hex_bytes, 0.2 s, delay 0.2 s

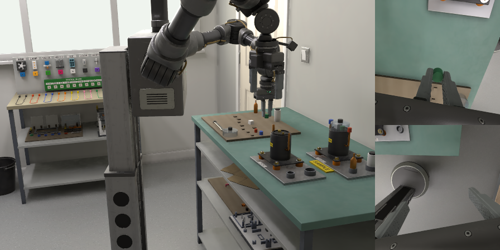R 228 274 1290, 0 100 0, 47 0 -88, 110. L 344 509 1911, 0 100 1, -99 0 -17, 18. Base. Camera 666, -1 28 96, 100 3 0

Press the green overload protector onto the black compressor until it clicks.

800800800800800800000A547FC7707F38008E2EA5800800800
